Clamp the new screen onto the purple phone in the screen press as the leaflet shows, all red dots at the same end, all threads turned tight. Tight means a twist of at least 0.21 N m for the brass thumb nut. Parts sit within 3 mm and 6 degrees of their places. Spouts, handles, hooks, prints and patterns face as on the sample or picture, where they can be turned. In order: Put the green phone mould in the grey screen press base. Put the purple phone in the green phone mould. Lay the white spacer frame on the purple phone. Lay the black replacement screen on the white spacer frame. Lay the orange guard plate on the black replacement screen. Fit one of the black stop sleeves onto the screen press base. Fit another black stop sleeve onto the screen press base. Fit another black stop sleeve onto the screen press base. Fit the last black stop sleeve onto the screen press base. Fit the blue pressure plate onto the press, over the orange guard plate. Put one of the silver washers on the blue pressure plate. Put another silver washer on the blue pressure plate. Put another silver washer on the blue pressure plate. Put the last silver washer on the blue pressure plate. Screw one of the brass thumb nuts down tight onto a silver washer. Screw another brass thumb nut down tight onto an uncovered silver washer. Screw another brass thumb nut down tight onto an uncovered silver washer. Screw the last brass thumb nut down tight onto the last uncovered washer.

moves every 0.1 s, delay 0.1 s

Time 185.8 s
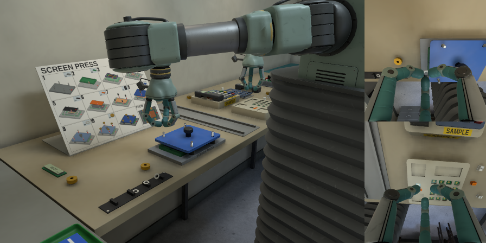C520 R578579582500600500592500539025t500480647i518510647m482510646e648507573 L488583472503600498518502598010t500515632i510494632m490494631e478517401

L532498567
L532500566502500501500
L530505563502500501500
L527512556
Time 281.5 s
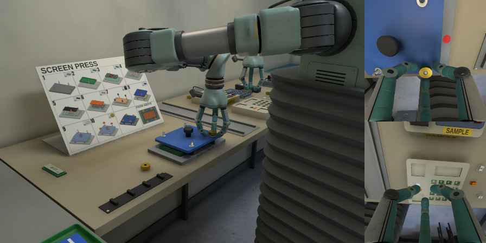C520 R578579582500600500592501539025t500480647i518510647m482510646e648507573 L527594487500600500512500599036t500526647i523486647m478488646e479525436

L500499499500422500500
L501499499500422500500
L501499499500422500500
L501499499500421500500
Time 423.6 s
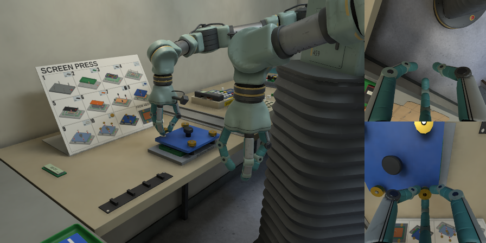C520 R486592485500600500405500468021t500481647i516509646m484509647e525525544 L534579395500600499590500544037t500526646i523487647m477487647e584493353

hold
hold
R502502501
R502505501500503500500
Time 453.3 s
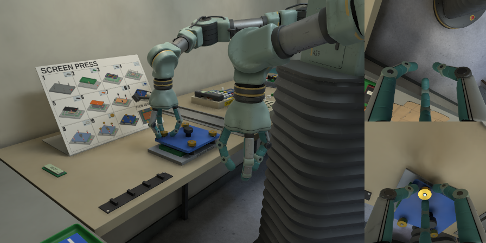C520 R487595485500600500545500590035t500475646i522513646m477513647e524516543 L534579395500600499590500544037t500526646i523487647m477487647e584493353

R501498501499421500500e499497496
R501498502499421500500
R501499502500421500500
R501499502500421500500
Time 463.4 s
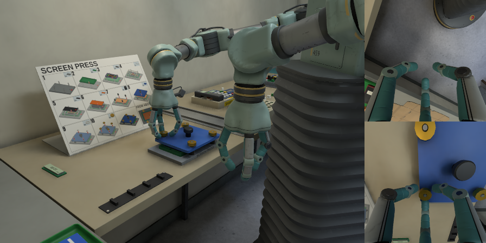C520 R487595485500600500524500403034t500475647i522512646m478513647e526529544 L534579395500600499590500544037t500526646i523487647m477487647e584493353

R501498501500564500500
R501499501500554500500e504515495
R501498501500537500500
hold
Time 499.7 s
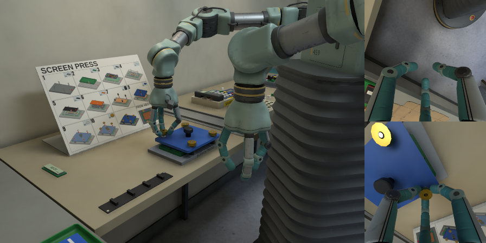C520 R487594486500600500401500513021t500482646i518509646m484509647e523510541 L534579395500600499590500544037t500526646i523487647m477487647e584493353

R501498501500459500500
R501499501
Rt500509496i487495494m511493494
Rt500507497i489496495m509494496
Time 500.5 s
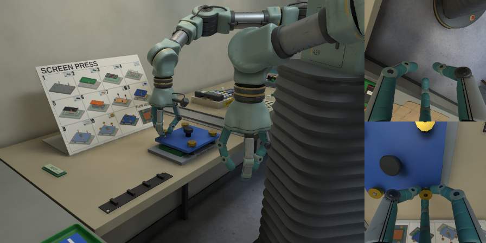C520 R487594485500600500405500468021t500482646i517510646m483509647e523508540 L534579395500600499590500544037t500526646i523487647m477487647e584493353

R501483501
R501483501
R501487501
hold
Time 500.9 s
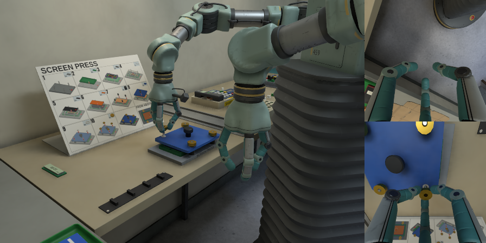C520 R487589485500600500405500468021t500482646i517510646m483509647e523505541 L534579395500600499590500544037t500526646i523487647m477487647e584493353

Ri491495496m511495495
hold
hold
R501502501
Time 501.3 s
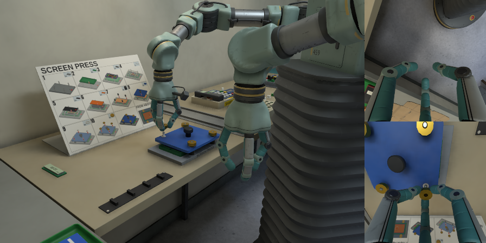C520 R487589485500600500405500468021t500482646i517510646m483509647e523505541 L534579395500600499590500544037t500526646i523487647m477487647e584493353

R502506501499499499500
R502509501
R502509501
R501506502500500500500
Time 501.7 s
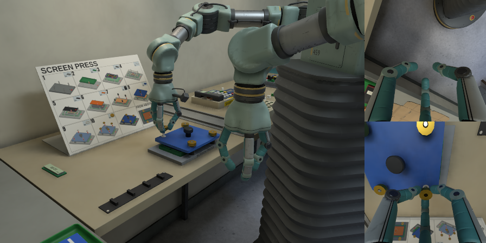C520 R487591485501600500405500468021t500482646i517510646m483509647e523506541 L534579395500600499590500544037t500526646i523487647m477487647e584493353

hold
Ri489495495m511495495
Rt500508497i488494494m512494494
Rt500509496i486494493m514493493
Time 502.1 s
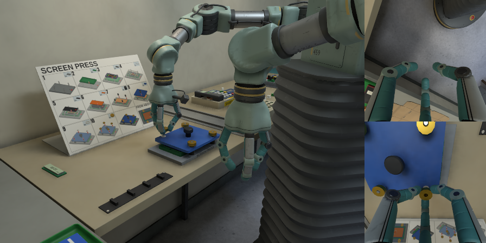C520 R487591485500600500405500468021t500482646i517510646m484509647e523507541 L534579395500600499590500544037t500526646i523487647m477487647e584493353

Rt500510496i486493493
R501499501
R501494501t500508497i488495495m512494495
R502488501t500507498i490496496m510495496
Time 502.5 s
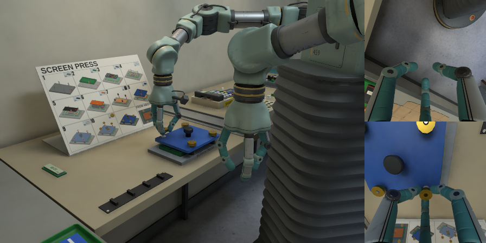C520 R487592486501600500405501468021t500482646i517509646m484509647e523507541 L533579395500600499590500544037t500526646i523487647m477487647e584493353

R502488501t500507497
hold
Ri490495495
hold
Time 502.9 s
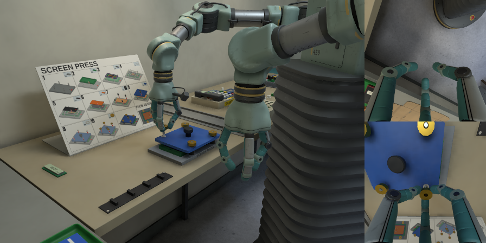C520 R487589485501600500405500468021t500483646i517510646m483510647e523505541 L534579395500600499590500544037t500526646i523487647m477487647e584493353

hold
R500501501
R500504501500500501500
R501507501
R501507501
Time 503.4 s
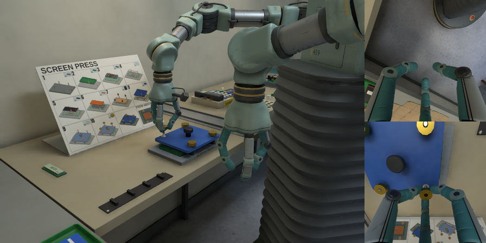C520 R487590485500600500405500468021t500483646i517510646m483510647e523506541 L534579395500600499590500544037t500526646i523487647m477487647e584493353

hold
hold
hold
hold
R501502501
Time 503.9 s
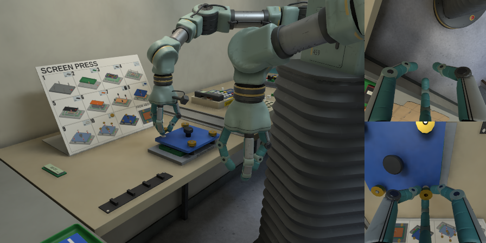C520 R487592485500600500405500468021t500483646i517510646m483510647e523507541 L534579395500600499590500544037t500526646i523487647m477487647e584493353

R501505501500502500500
R501506501500515500500
R501503501500532500500
R501501501499551500500e500511501
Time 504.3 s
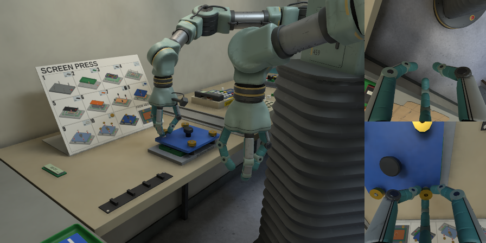C520 R487594485500600500402500480021t500482646i517510646m483509647e523508540 L534579395500600499590500544037t500526646i523487647m477487647e584493353

R501499501499565500500
R501499501499573501500t500508496i488495494m512494494
R501498501500577500500t500509496i487495494m513493493
R501499501500579500500t500507497i489496495m510494495
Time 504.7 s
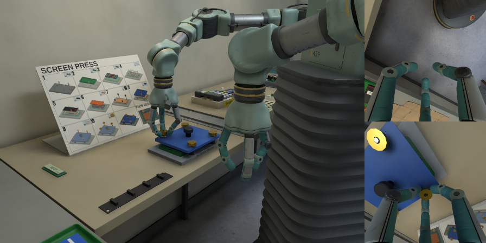C520 R487594485500600500413500550021t500482646i517510646m484510647e523511542 L534579395500600499590500544037t500526646i523487647m477487647e585493353

R501498501500579500500
R501498502500580500500t500508496i487495494m512493494
R501498502499579500500t500510496i486494494m513493494
R501499502499580500500t500510495i485494493m514492493
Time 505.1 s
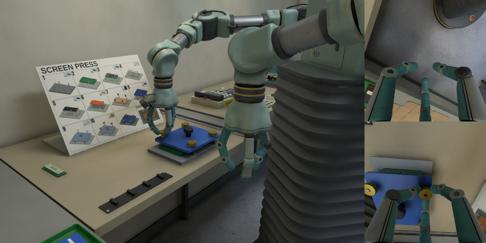C520 R487594485500600500471500596021t500482646i517510646m484509647e523512542 L534579394500600499590500544037t500526646i523487647m477487647e585493353

R501499502500579500500
R501498502500579500500m513493493e501514500
R501498502500579500500
R501498502500580500500
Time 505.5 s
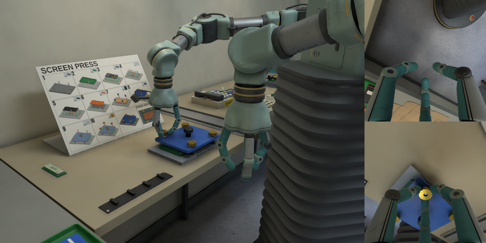C520 R487594485500600500553500585021t500482646i517509646m484509647e524515543 L534579394500600499590500544037t500526646i523487647m477487647e585493353

R501499502500580500500
R502498502500580500500
R502499502500579500500
R502499502500579500500
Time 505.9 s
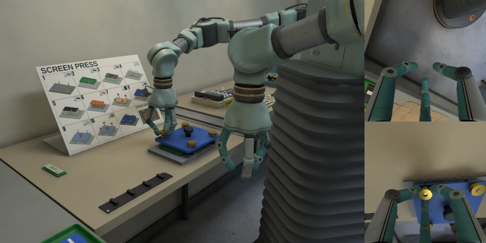C520 R486594485499600500600501505021t500482646i517509646m484509647e524520544 L534579395500600499590500544037t500526646i523487647m477487647e584493353

R502498502499579500500
R502498502499580500500
R503498502499580500500
R503499502500579499500
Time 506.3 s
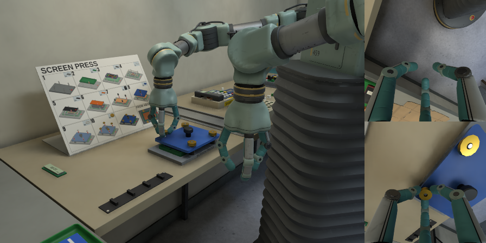C520 R486594485499600500576500436021t500482646i516510646m483509647e525523545 L534579395500600499590500544037t500526646i523487647m477487647e584493353

R503498501500579499500
R502498501500579499500i487493493m515493493
R502498501499578500500
R502498501499571500500
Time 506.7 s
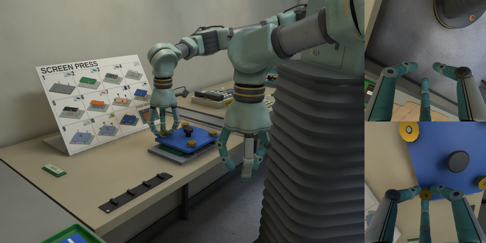C520 R486594486500600500491500400021t500482646i517510646m483509647e526528545 L534579395500600499590500544037t500526646i523487647m477487647e585493353

R502498501499560500500
R502498501500541500500t500509497i488494494m513493494
Rt500510496i486493493m514492493
hold
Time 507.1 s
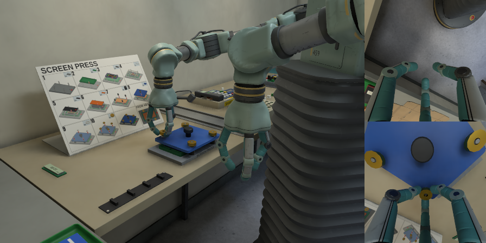C520 R486594486499600500442499419021t500483646i517510646m484509647e526532545 L534579395500600499590500544037t500526646i523487647m477487647e585493353

R502498501500503500500
hold
hold
R502499501500498500500t500507497i490494495m511494495
R502499501500494500500t500502499i496498499m504498499
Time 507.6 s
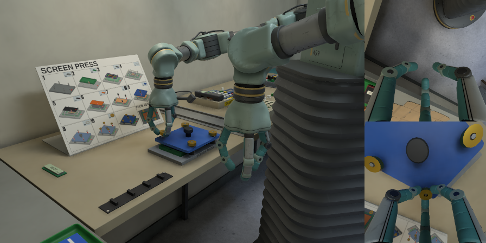C520 R487594486499600500440500420021t500483646i517510646m484509647e526532545 L534579395500600499590500544037t500526646i523487647m477487647e585493353

R501498500500481500500t500499500i501500500m499500500
R501498500500466500500t500498500i502501500m498501500
R500498500500448500500t500497500i503501500m498502500e498494496
R500498500500435500500t500496500i504502500m498503500
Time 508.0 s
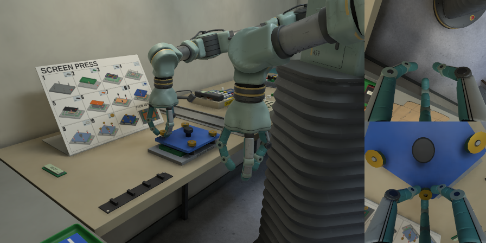C520 R487594485499600500459500409026t500480646i518511646m480510648e526530544 L534579395500600499590500544037t500526646i523487647m477487647e584493353

R500499501500427500500t500494500m497503499
R500498501500424500500t500496500i502501500
R500498501500422500500
R501499501500422500500
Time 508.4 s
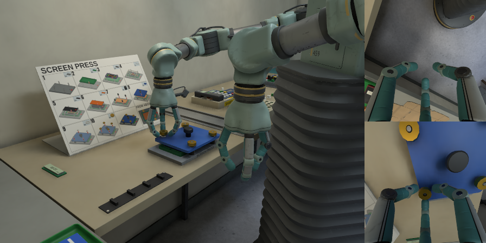C520 R486594485500600500524500403034t500475646i522513646m478513647e525527544 L534579395500600499590500544037t500526646i523487647m477487647e585493353

R501498501500421500500
R501499501500422500500
R501498502500421501500
R501499502500422501500
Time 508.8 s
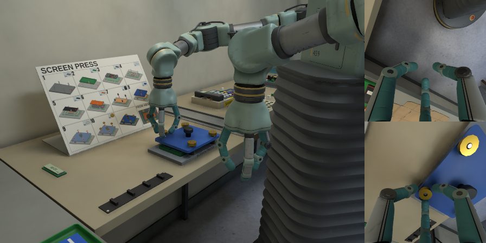C520 R486594485500600500593500463035t500475646i522513646m477513647e524521544 L534579395500600499590500544037t500526646i523487647m477487647e585493353

R501498501500421501500
R501499501500421500500
R501498501500421500500
R501499501500422500500
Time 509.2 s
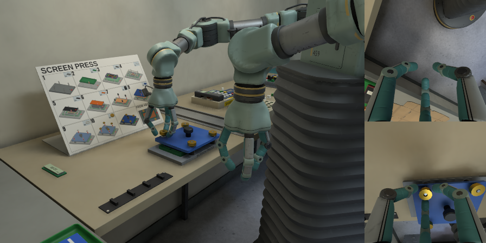C520 R486594485500600500593501536035t500475646i522513646m477513647e524518544 L534579395500600499590500544037t500526646i523487647m477487647e585493353

R501498501500422500500
R501499501500421500500
R501499501500421501500
R501498501500421501500
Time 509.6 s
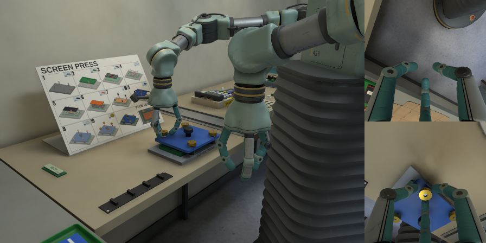C520 R486594485500600500535500594035t500475646i522513646m477513647e524515542 L534579395500600499590500544037t500526646i523487647m477487647e585493353

R502499501500422500500
R501498501500421500500
R501498502500421500500
R501498502500421500500
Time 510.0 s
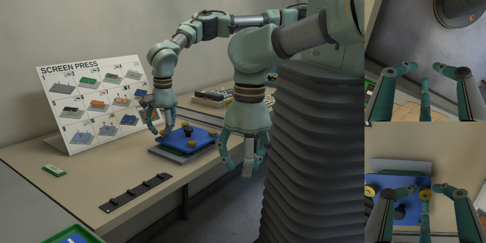C520 R486594485500600500443500582035t500475646i522513646m477513647e523511541 L534579395500600499590500544037t500526646i523487647m477487647e585493353

R501499501500422500500
R501499501500423500500
R501499501500430501500
R502499501500440501500
